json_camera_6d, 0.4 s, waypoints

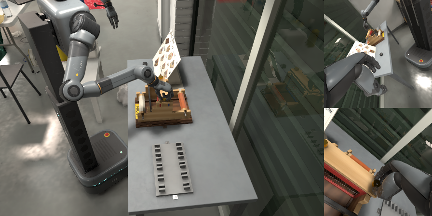R 12 -57 1339, 0 72 70, 99 -10 9, 16, tips 17 31 122, 25 67 124, 6 62 123, -13 40 63. L -384 -655 1895, 11 72 68, -49 -55 67, 52, tips 17 -12 124, 27 -81 125, 6 -81 125, -13 -40 66. Base. Camera 1105, 0 -71 -70
{"right": {"position": [0.012, -0.057, 1.339], "rotation": [-0.136, -0.692, 0.709, 0.991, -0.097, 0.095], "gripper": 0.016, "thumb": [0.017, 0.031, 0.122], "index": [0.025, 0.067, 0.124], "middle": [0.006, 0.062, 0.123], "ring": [-0.013, 0.040, 0.063]}, "left": {"position": [-0.384, -0.655, 1.895], "rotation": [-0.862, 0.413, -0.294, -0.493, -0.554, 0.671], "gripper": 0.052, "thumb": [0.017, -0.012, 0.124], "index": [0.027, -0.081, 0.125], "middle": [0.006, -0.081, 0.125], "ring": [-0.013, -0.040, 0.066]}, "base": [0.000, 0.000, 0.000]}

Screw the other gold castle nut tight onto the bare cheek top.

{"right": {"position": [0.012, -0.058, 1.340], "rotation": [0.126, -0.693, 0.710, 0.992, 0.086, -0.092], "gripper": 0.001, "thumb": [0.023, 0.071, 0.101], "index": [0.023, 0.043, 0.115], "middle": [0.006, 0.044, 0.114], "ring": [-0.013, 0.040, 0.059]}, "left": {"position": [-0.384, -0.655, 1.895], "rotation": [-0.862, 0.412, -0.294, -0.493, -0.554, 0.671], "gripper": 0.052, "thumb": [0.017, -0.013, 0.124], "index": [0.027, -0.081, 0.125], "middle": [0.006, -0.081, 0.125], "ring": [-0.013, -0.040, 0.066]}, "base": [0.000, 0.000, 0.000]}
